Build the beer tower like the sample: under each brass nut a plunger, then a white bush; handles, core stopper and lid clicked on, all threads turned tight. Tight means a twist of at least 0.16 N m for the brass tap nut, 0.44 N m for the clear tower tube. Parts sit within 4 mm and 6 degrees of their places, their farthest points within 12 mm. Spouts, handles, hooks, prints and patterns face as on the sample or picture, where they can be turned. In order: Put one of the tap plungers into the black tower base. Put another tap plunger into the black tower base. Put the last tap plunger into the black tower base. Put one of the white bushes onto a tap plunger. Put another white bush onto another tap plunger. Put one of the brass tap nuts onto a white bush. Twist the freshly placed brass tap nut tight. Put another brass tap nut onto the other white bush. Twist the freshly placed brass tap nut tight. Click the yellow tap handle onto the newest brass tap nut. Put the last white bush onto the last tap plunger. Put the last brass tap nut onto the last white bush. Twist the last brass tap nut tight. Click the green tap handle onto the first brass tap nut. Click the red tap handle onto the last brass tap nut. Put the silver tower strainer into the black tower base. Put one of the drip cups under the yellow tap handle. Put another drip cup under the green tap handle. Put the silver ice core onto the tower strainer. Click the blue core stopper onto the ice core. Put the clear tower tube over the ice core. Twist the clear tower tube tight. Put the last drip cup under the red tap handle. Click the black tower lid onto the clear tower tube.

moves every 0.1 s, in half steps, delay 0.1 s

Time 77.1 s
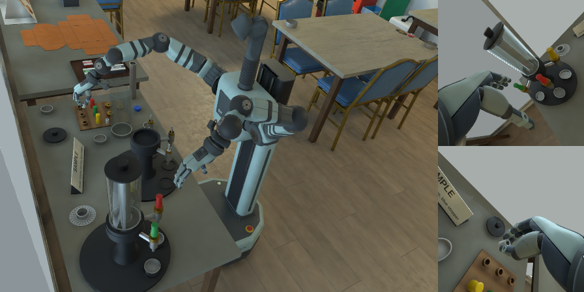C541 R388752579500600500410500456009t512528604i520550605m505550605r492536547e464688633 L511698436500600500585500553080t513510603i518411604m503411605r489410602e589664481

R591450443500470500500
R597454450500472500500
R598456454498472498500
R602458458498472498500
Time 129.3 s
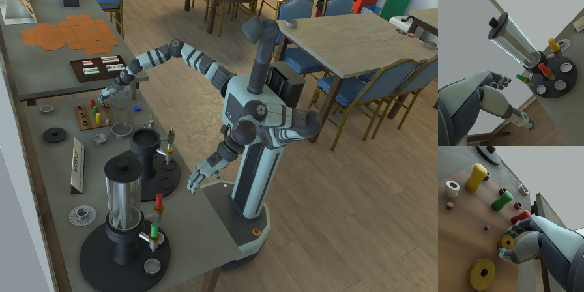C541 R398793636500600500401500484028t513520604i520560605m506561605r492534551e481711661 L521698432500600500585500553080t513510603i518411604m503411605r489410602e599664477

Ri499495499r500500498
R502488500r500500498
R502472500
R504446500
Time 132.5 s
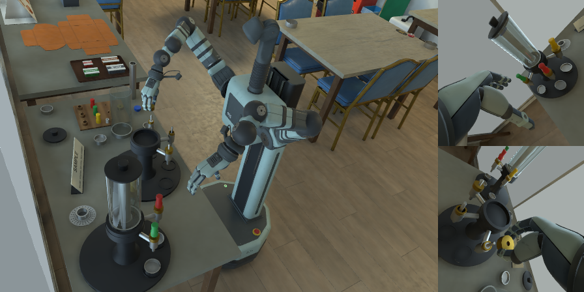C541 R464729554500600500464500407027t513519604i520558605m506560605r492536547e487676644 L522698432500600500585500553080t513510603i518411604m503411605r489410602e599664477

hold
R502502504
R502498502500498500500m499495499
hold
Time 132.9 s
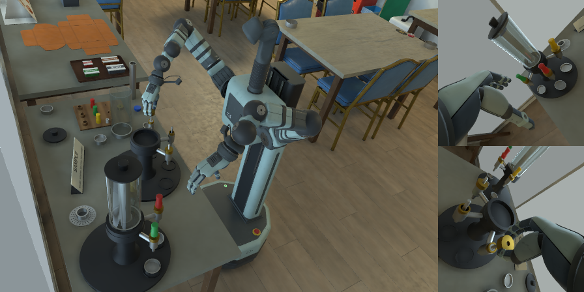C541 R464732554500600500464500407027t513519604i520559605m506560605r492536547e486676644 L522698432500600500585500553080t513510603i518411604m503411605r489410602e599664477

hold
R504506502504500502500
R506512502505500506500
R504516500
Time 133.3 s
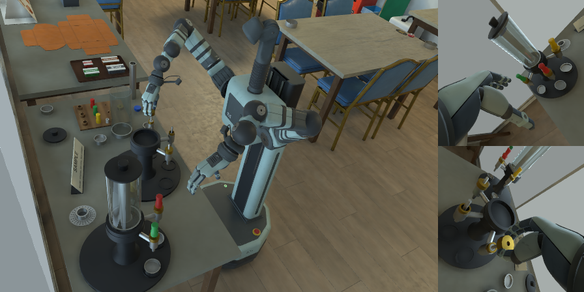C541 R464733554499600502465502406027t513519604i520559605m505560605r492536547e486676643 L521698432500600500585500553080t513510603i518411604m503411605r489410602e599664477

R502516500502500502500
R502514502
R502510502
R502508502
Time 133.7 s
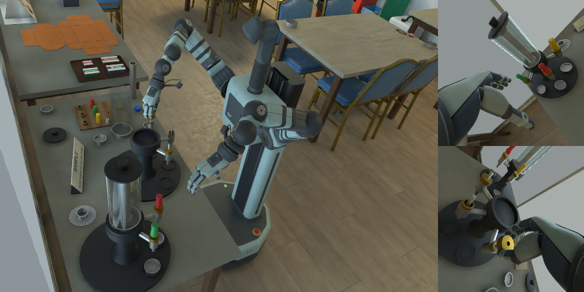C541 R464736554497600503465502407027t513519604i520559605m505560605r492536547e485676643 L522698432500600500585500553080t513510603i518411604m503411605r489410602e599664477

R502506502
hold
hold
hold
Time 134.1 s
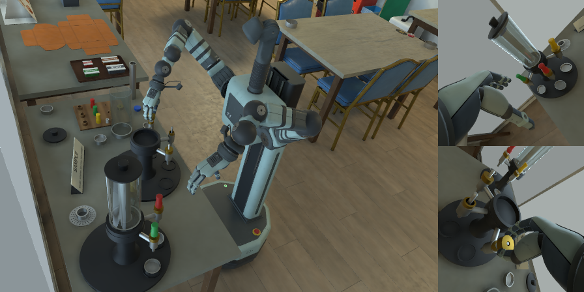C541 R464738554497600503465502406027t513519604i520559605m505560605r492536547e485677643 L522698432500600500585500553080t513510603i518411604m503411605r489410602e599664477

hold
hold
R502500504
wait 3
R500504502
R502510504
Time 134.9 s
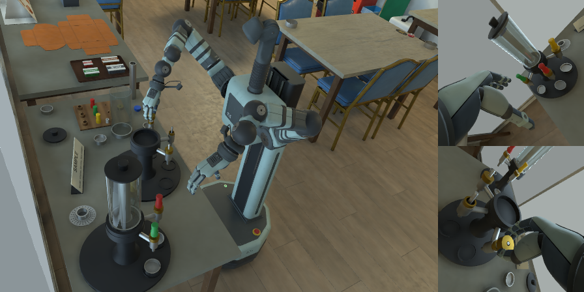C541 R464738555497600503465502406027t513519604i520559605m505560605r492536547e485677643 L522698432500600500585500553080t513510603i518411604m503411605r489410602e599664477

R502514504t501511498i499495499m500494498
R502514502500502500500
R502510502500512500500
R502508502500522502500
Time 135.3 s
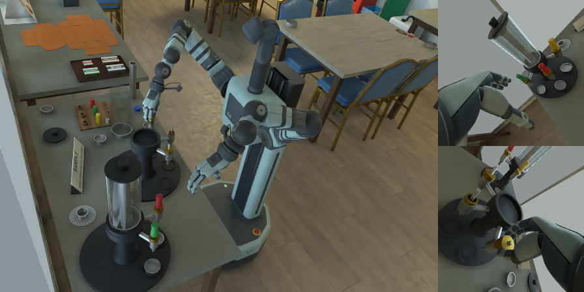C541 R464741555498600503463502407027t513519604i519559605m505560605r492536547e484678643 L522698432500600500585500553080t513510603i518411604m503411605r489410602e599664477

R502506500500528502500
R502508500500530500500
R502510502496530496500t501512497i500494499
R500510504495534494500t501514497
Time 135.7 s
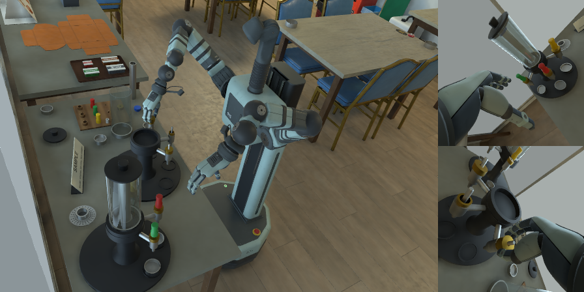C541 R464742555498600503445501416027t512519605i519558605m505559605r492536547e485675639 L522698432500600500585500553080t513510603i518411604m503411605r489410602e599664477

R500510504496558496500t502516496i500493499m500494498
R500508504500584498500t502517496m500493498e515456415
R502506502500600500500
R504506500500602500500t502516496i498492498e547444367
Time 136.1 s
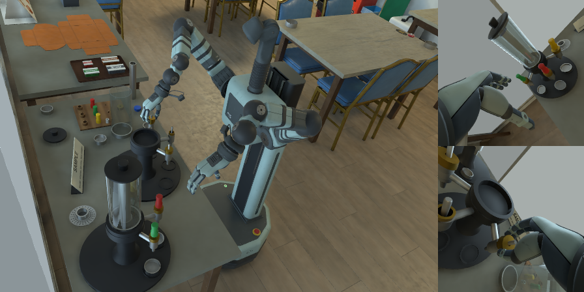C541 R464743555501600501414501449027t512520604i521558605m505560605r492536547e488667625 L522698432500600500585500553080t513510603i518411604m503411605r489410602e599664477

R502506502502602500500e570446361
R502502504502604500500e582458364
R501502506502604500500e579480370
R501504506502596500500t501510497i499493498m500493498e570498385
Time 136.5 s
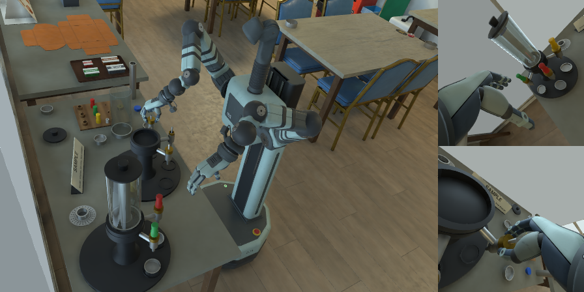C541 R464743554501600500402500521026t513521604i520560606m505561605r492536547e503659598 L522698431500600500585500553080t513510603i518411604m503411605r489410602e599664477

R504502504502560500500t500503499i500497499m500498499
R504502504500524500500t499500500i500501500m500501500
R503502506t499499500
R503502506500500500500m500501500
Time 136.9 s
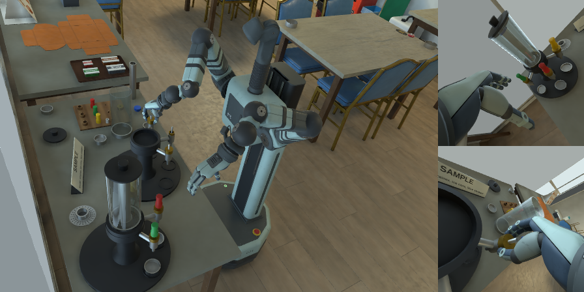C541 R464743554500600500416500554029t513520604i521561605m505562605r492536547e509659590 L522698432500600500585500553080t513510603i518411604m503411605r489410602e599664477

Rt500499500i500501500
Rt500498500i500503500m500503500
Rt499493500i499506500m500506500r500499502
R500498502i499506500m500505500r500498505
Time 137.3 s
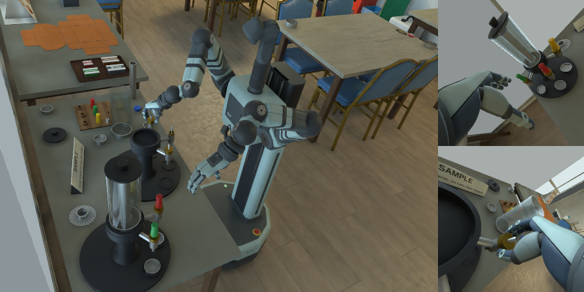C541 R464743554500600501416500554033t513518604i520563606m505564605r492536547e509659589 L522698432500600500585500553080t513510603i518411604m503411605r489410602e599664477

Ri500503500m500502500r500498507
R496498502500498500500t500498500
R474492498498488500500i500499500m500499500r500500504
R450488494498478500500
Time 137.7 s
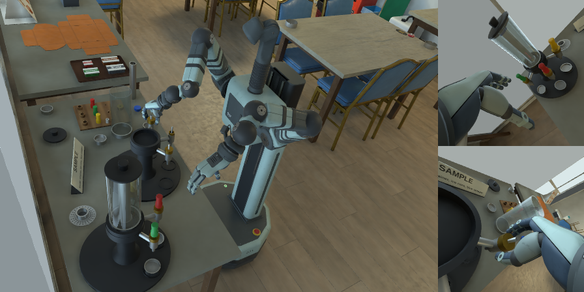C541 R463743554500600501415500553043t512512604i520568606m505567605r492534553e508659590 L522698432500600500585500553080t513510603i518411604m503411605r489410602e599664477

R446490501498474500500
R455496514500472500500r500500501
R474498528500472500500t498505500
R493500538500472502500
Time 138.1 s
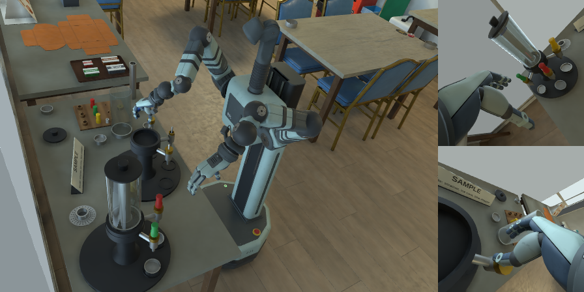C541 R453742554501600500407500536046t517509605i520567606m505567605r492534555e505659596 L522698431500600500585500553080t513510603i518411604m503411605r489410602e599664477

R515500535500472502500t493505500
R534500525500470500500t490500500
R544502504500470498500t491495500
R542502481500470500500t494490501
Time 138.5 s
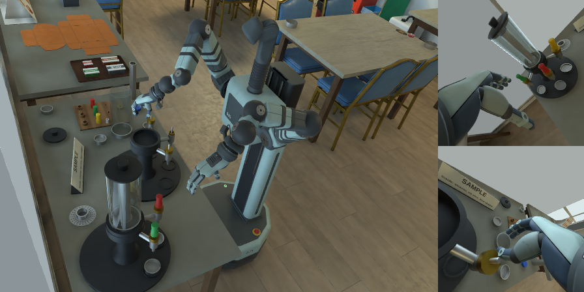C541 R456741560500600500401500517032t512522604i520567606m505567605r492534555e506655606 L521698432500600500585500553080t513510603i518411604m503411605r489410602e600664477

R527502462500470500500t499488501
R510502453500470500500t503488501
R490502455498472500500t508493501
R473500466498472500500t511499501
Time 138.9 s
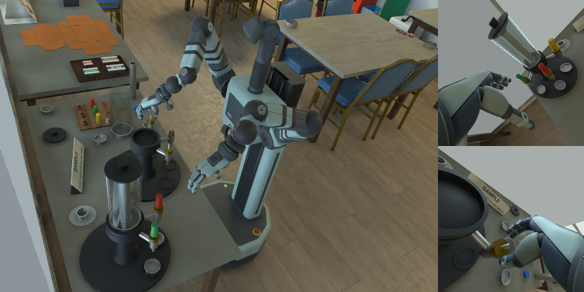C541 R460742553500600501400500496049t503505604i520567606m505567605r492534555e505656605 L522698432500600500585500553080t513510603i518411604m503411605r489410602e599664477

R463500489498472500500t511506501
R463500509500472500500t507511501
R476498528500472500500t502513500
R493500540500472500500t495513500
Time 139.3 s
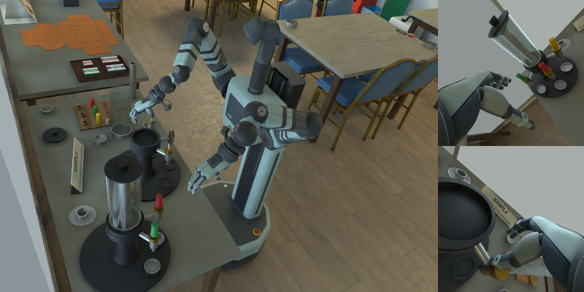C541 R454742549500600500403500476049t522505605i520567606m505567605r492534555e501657611 L522698431500600500585500553080t513510603i518411604m503411605r489410602e599664477

R515500539500472500500t490508500
R536500529500470500500t488500500
R553502512500470500500t490493501
R562502499500472500500t493485502
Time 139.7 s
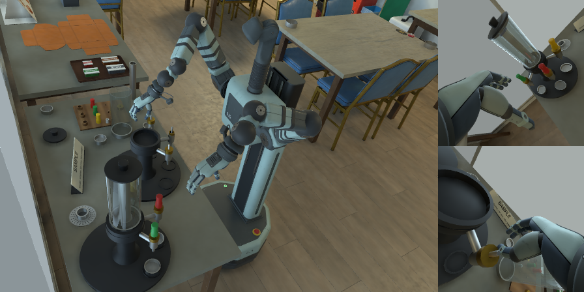C541 R456742556500600500409500458027t513528602i520567606m505567605r492534555e501657622 L521698432500600500585500553080t513510603i518411604m503411605r489410602e599664477

R549502492500480498500t499482502
Rt505484502
Rt505493501
Rt504500501
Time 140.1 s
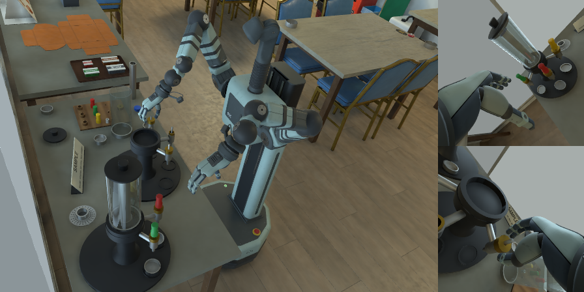C541 R463742554500600500415500448045t509510604i520567606m505567605r492534555e502657624 L522698432500600500585500553080t513510603i518411604m503411605r489410602e599664477

Rt503503500
hold
R504498504
hold
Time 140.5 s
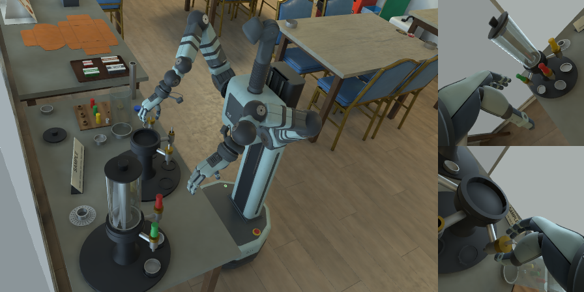C541 R463742554500600500415500448043t513511605i520567606m505567605r492534555e502657624 L522698432500600500585500553080t513510603i518411604m503411605r489410602e599664477

R502500504
hold
hold
hold
R496500478
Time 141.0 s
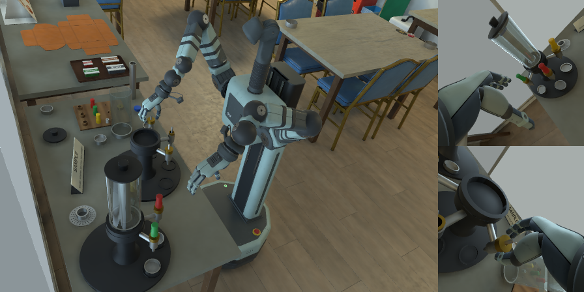C541 R463742555500600500415500448043t513512604i520567606m505567605r492534555e502657624 L522698432500600500585500553080t513510603i518411604m503411605r489410602e599664477

R488502457
R478502456
R468500473t500503500
R462500497t499506500
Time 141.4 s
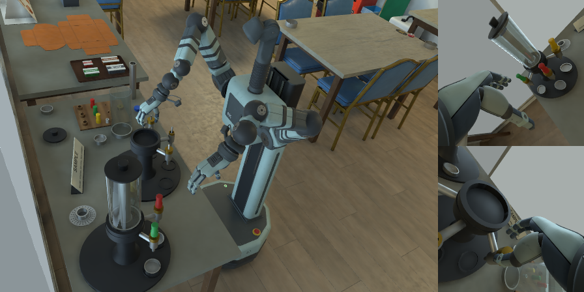C541 R460743547501600500415501448048t514507605i520567606m505567605r492534555e500658616 L522698432500600500585500553080t513510603i518411604m503411605r489410602e599664477

R462500517t497507500
R473500536t494507500
R488502547t491504500
R512502547t490498500
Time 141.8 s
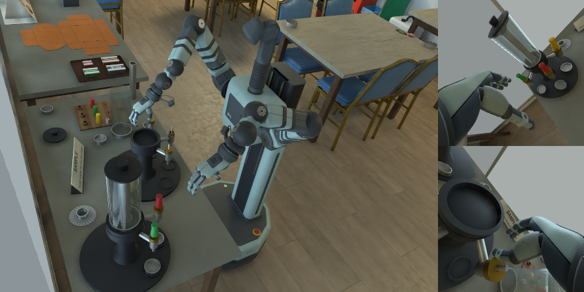C541 R454742549500600500415500448035t518519604i520567606m505567605r492534555e498659620 L522698431500600500585500553080t513510603i518411604m503411605r489410602e599664477

R531504535t491493500
R543502514t495488500
R543502490t500486501
R531500470t504488501
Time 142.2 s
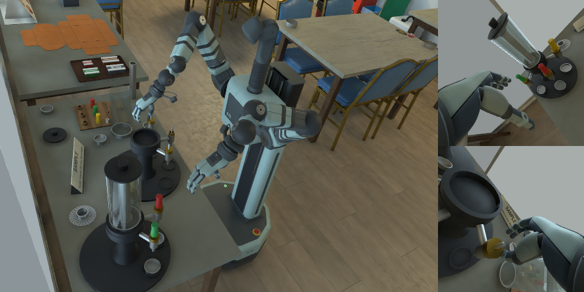C541 R459743555500600500415500448038t504517603i520567606m505567605r492534555e501657623 L521698432500600500585500553080t513510603i518411604m503411605r489410602e599664477

R513500459t508493501
R490500453t510499501
R472500455t509504501
R451498482t505508501
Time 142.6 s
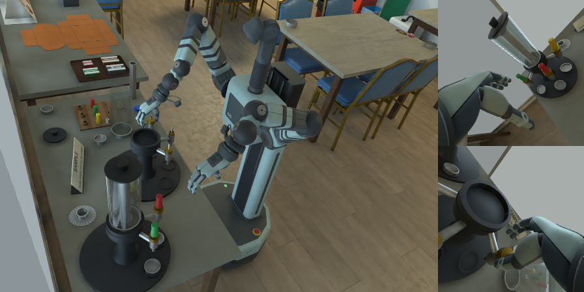C541 R460743546500600500415501448051t512504604i520567606m505567605r492534555e500658614 L522698432500600500585500553080t513510603i518411604m503411605r489410602e599664477

R444498517t502507500
R462498551t499505500
R490498569e493506560
R525498562
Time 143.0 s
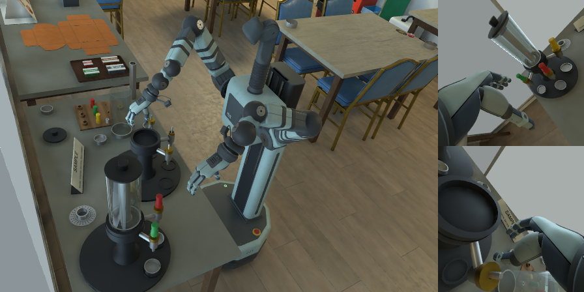C541 R451743550501600500415501448043t514511605i520567606m505567605r492534555e497660621 L521698432500600500585500553080t513510603i518411604m503411605r489410602e600664477

R550498544
R561498509
R558500483
R536500479
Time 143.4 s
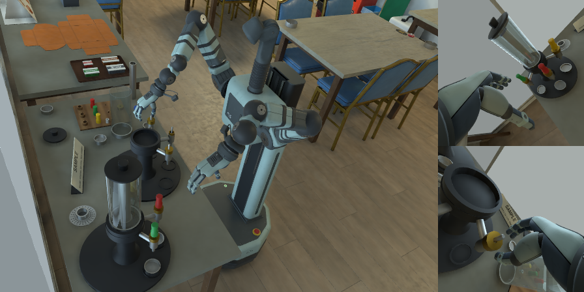C541 R461743557500600500415500448042t513512605i520567606m505567605r492534555e502657624 L522698432500600500585500553080t513510603i518411604m503411605r489410602e599664477

R513500491
hold
hold
R502498504500456500500
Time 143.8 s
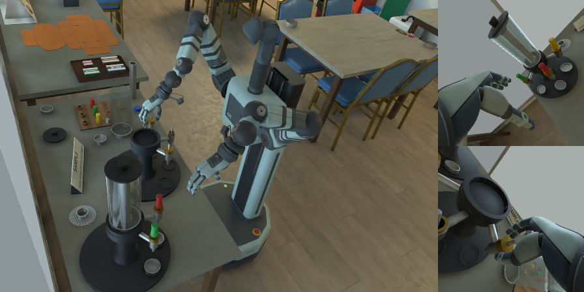C541 R464743554500600500415500448042t513512605i520567606m505567605r492534555e502656623 L522698432500600500585500553080t513510603i518411604m503411605r489410602e599664477

R502498502500412500500
R498498506498392500500
R498498506498390502500
R500498502498390502500
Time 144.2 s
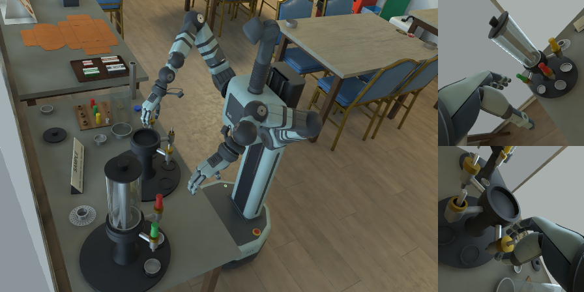C541 R464743554501600500458501409042t513512605i520567606m505567605r492534555e494666638 L522698432500600500585500553080t513510603i518411604m503411605r489410602e599664477

R502498500500388502500
R500498500500390502500
R502500502500390500500
R502500502500390500500
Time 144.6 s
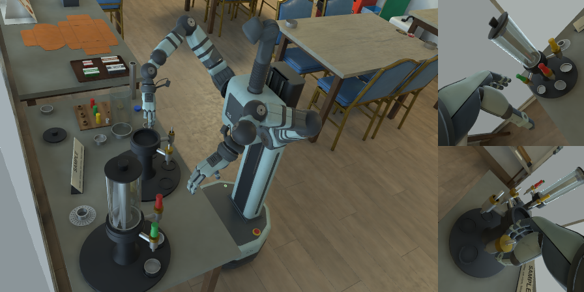C541 R463743554500600500536500407042t513512605i520567606m505567605r492534555e487670632 L522698432500600500585500553080t513510603i518411604m503411605r489410602e599664477

R502500502500390500500
R504500502500388500500
R504500502500390500500
R504500502502390500500
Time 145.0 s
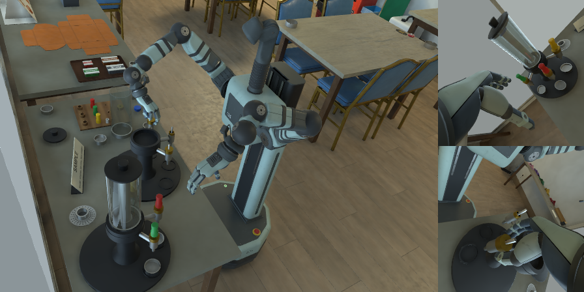C541 R463743554500600500592500460042t513512605i520567606m505567605r492534555e484672612 L521698432500600500585500553080t513510603i518411604m503411605r489410602e599664477

R504500502502390500500
R502500502500390500500
R502500502500398500500t500501500i500498500m500498500e536506409
R502500504500436500500t500505500i500494500m500495500
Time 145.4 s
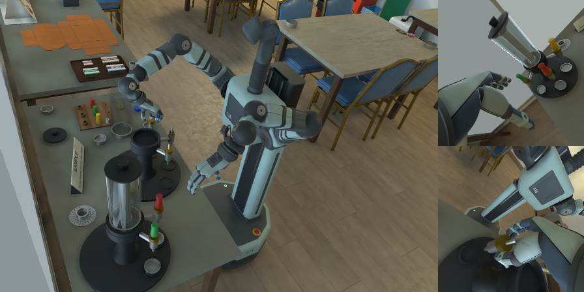C541 R463743554500600500593500538042t513512605i520567606m505567605r492534555e490673591 L522698432500600500585500553080t513510603i518411604m503411605r489410602e600664477

R501502506500476500500t500508500i500491500m500491500
Rt500511500i500494500m500490500
R499502506500508500500t500504500i500494500m500495500
R502500502500544500500i500497499m500499499
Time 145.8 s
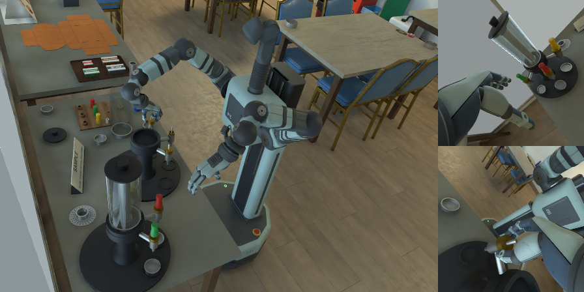C541 R464743555500600500584500555029t513518605i520560606m505560606r492534555e491673589 L522698432500600500585500553080t513510603i518411604m503411605r489410602e600664477

R502500502500582500500t501508498i500495499m500496498r500500499
R500498504500602500500t501514497i499493498m500494498r500500497
R500496504500606500500
R502496504500606500500t503514497i499492498m500493498
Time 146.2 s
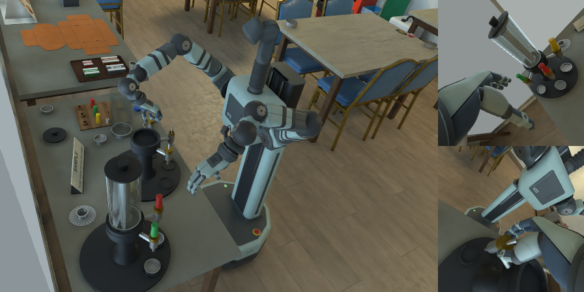C541 R464744554500600500600500501027t511519604i520559606m505559605r492534554e485672605 L521698432500600500585500553080t513510603i518411604m503411605r489410602e600664477

R502496504498608500500i499491498r500500498
R502496504498606500500t504514497r500500498e499498606
R502496504500608500500r500500498
R502496504500608500500
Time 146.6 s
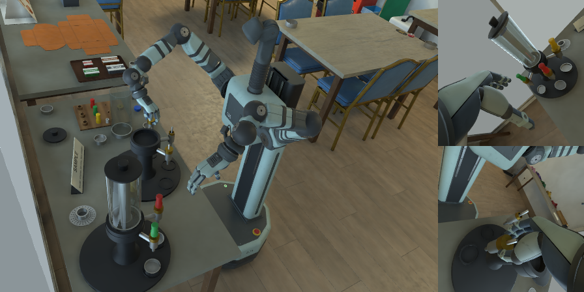C541 R464744554500600500572500431027t511519605i521559606m506559605r492534551e485671627 L522698432500600500585500553080t513510603i518411604m503411605r489410602e600664477

R502496504500608502500t505514497r500500498
R502496504500606502500e525492558
R502496504500608500500
R502496504500608500500t504514496r500501498
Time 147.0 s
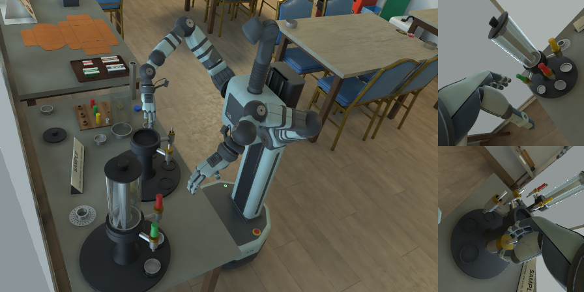C541 R463744555500600501504501400027t512520605i521559606m506559605r492534549e490669640 L522698432500600500585500553080t513510603i518411604m503411605r489410602e600664477

R504498502500606500500
R504498502500606502500
R502498502500608502500
R498500504500608502500t505512497m499489496r500501499
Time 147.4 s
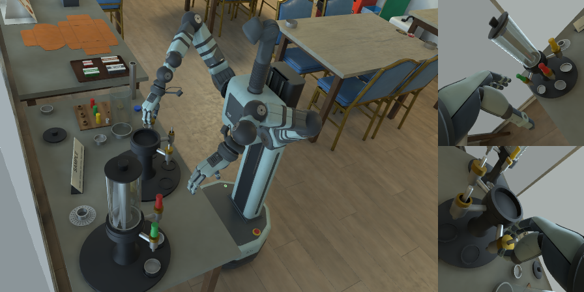C541 R464743555501600500434501425026t512521604i521559606m506561606r492535548e499660630 L522698432500600500585500553080t513510603i518411604m503411605r489410602e599664477

R500502504500608500500
R502500502500610500500t509512497i497491497m499491497e545480369
R504500500500602500500t511513497i497490497m499494498
R504500496500566500500
